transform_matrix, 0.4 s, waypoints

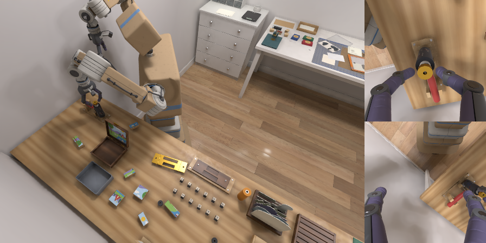R 309 -141 294, 0 0 -100, 0 100 0, 126, tips 0 -74 146, 0 74 147. L 387 86 144, 0 0 -100, 79 61 0, 34, tips 0 26 146, 0 -25 147. Base. Camera 7 856 945, -11 -57 -81, -99 15 3
right matrix: -1.000 -0.001 -0.002 0.309 -0.001 1.000 -0.002 -0.141 0.002 -0.002 -1.000 0.294; gripper: 0.126; thumb: 0.000 -0.074 0.146; index: 0.000 0.074 0.147
left matrix: -0.614 0.790 0.003 0.387 0.790 0.614 0.003 0.086 0.001 0.004 -1.000 0.144; gripper: 0.034; thumb: 0.000 0.026 0.146; index: 0.000 -0.025 0.147
base: 0.000 0.000 0.000

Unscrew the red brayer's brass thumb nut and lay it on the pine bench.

right matrix: -1.000 -0.001 -0.001 0.309 -0.001 1.000 -0.003 -0.141 0.001 -0.003 -1.000 0.294
left matrix: 0.198 0.980 0.003 0.387 0.980 -0.198 0.002 0.086 0.002 0.003 -1.000 0.144
